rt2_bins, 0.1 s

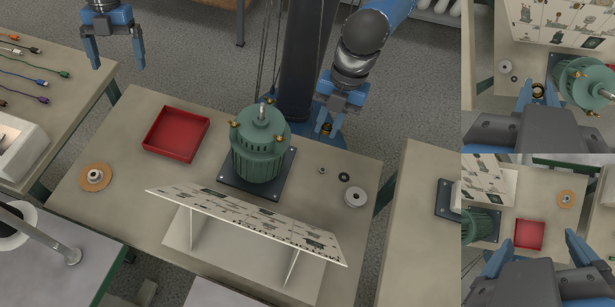R 435 -425 351, 34 6 -94, 17 -99 0, 94. L 481 57 287, 25 -7 -97, -24 -97 1, 22. Base. Camera 938 -45 914, -49 -13 -86, -20 98 -3

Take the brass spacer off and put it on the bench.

0 128 128 128 128 128 128 0 130 138 112 128 128 130 255 128 128 128
